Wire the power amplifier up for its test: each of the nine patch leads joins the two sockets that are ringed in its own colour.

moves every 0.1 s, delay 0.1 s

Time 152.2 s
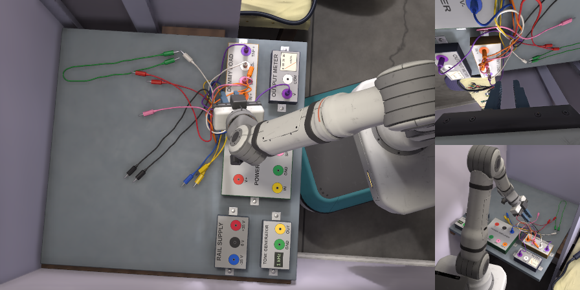C584 R506814315480578559402485487021e574695292

R501491505503470499500
R501492505503470498500
R501494506504471497500
R502495506504471496500
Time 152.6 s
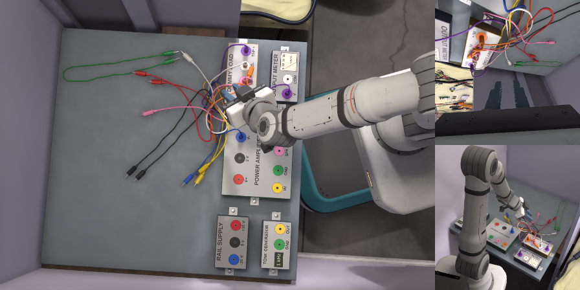C584 R506810317457576548418488445021e586690296

R503495507504471495500
R504496507505471494500
R503498507506471493500
R504499507506471492500
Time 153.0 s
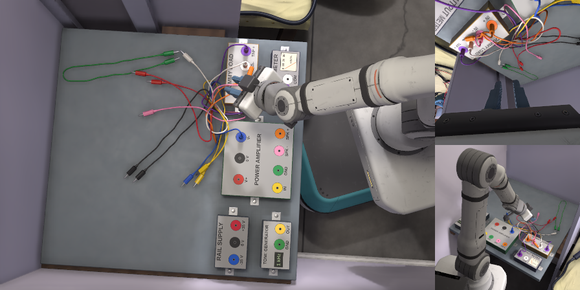C584 R507808320445578531448497415021e595688300

R505499507507472492500
R505500507507475492500
R504501505505481494500
R502501503503489496500
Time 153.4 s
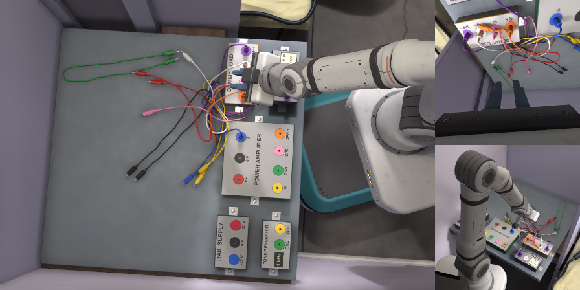C584 R509808323445582516487510401021e599687303

hold
hold
R500500500500500500500
hold
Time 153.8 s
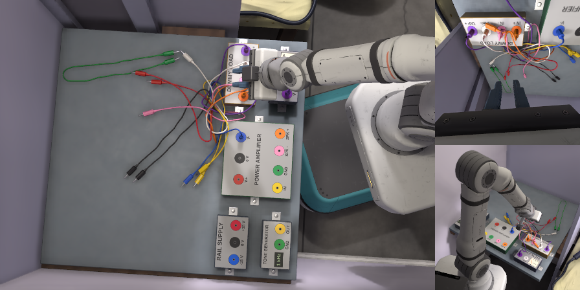C584 R510808323446583512498513401021e599687303

R500500500
hold
R500500500500499500500
R501502500501497498500
R502503501502494497500
R502504502503493495500
R505506502504487491500e494500503
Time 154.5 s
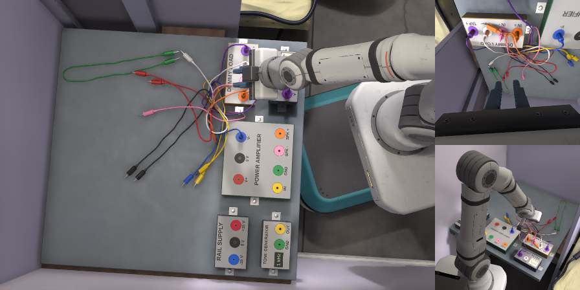C584 R510809324447584511503514401021e598687304

R506508503506481488500e497506503
R511511506508476485500
R510509507508476485500
R509512505507477486500
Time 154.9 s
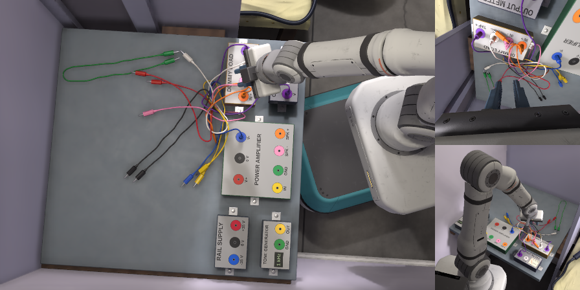C584 R513812325459591506530520406021e595688305

R508510504508477486500
R509510505508477486500
R509510505507477486500
R509510506507477486500
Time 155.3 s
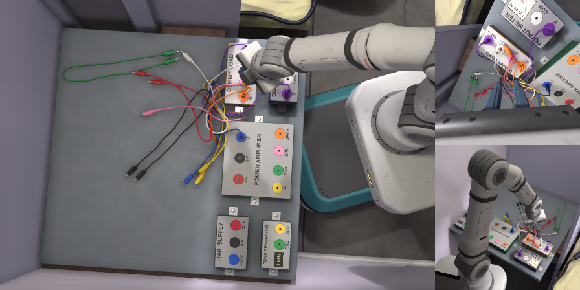C584 R517817327477597506563519425021e589690307

R509509506507477486500
R508509506507477486500
R508509506507478486500
R506507505506482489500
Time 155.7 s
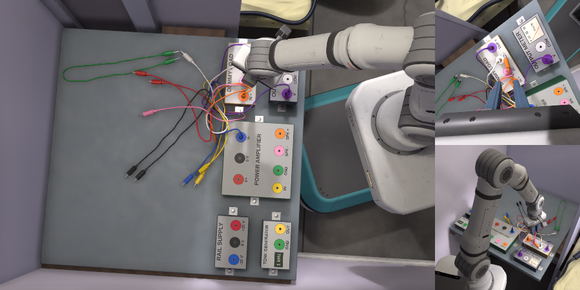C584 R520821329495599511588509453021e582692308

R505506503505486492500
R503503502503492496500
hold
hold
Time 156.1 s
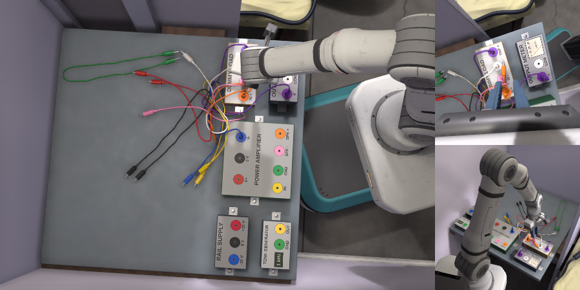C584 R522823331504598518596501473021e577694308

R497503501503499499496
R494508503506498498500
R494516504506497497500
R497522505505498498500
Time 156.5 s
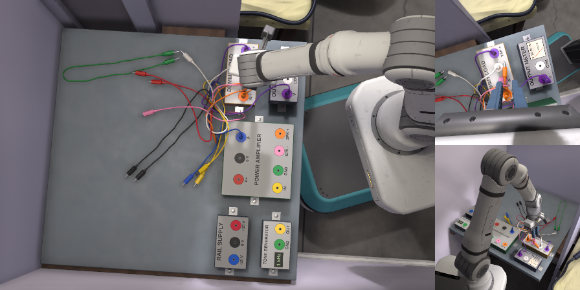C584 R521825332505597522597500475017e574695308

R499525505503499499500
R500525504
R501523504
R501520504
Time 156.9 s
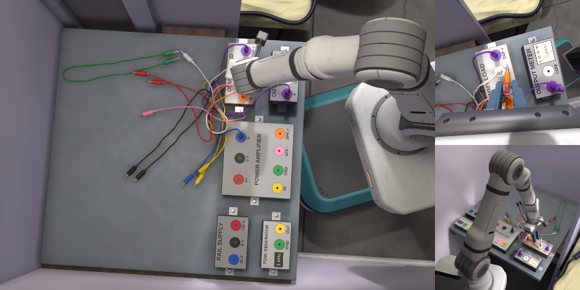C584 R520835334507596527597499477017e565700309

R501515504
R500511502
R501507501
R501503501501500500500
